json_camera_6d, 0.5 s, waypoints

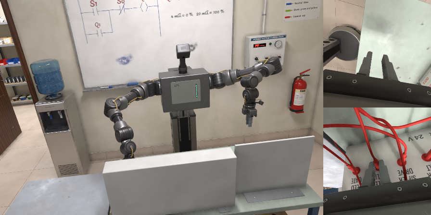R -162 424 1242, 11 96 -24, 99 -11 4, 11. L 572 107 1539, 9 92 39, 8 38 -92, 24. Base. Camera 960, -9 -92 -39
{"right": {"position": [-0.162, 0.424, 1.242], "rotation": [-0.009, 0.243, 0.970, 0.994, -0.106, 0.036], "gripper": 0.011}, "left": {"position": [0.572, 0.107, 1.539], "rotation": [0.992, -0.116, 0.043, 0.085, 0.380, -0.921], "gripper": 0.024}, "base": [0.000, 0.000, 0.000]}

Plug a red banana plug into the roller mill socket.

{"right": {"position": [-0.164, 0.424, 1.242], "rotation": [0.004, 0.256, 0.967, 0.994, -0.108, 0.024], "gripper": 0.000}, "left": {"position": [0.572, 0.110, 1.536], "rotation": [0.992, -0.116, 0.043, 0.085, 0.384, -0.920], "gripper": 0.024}, "base": [0.001, 0.000, 0.002]}
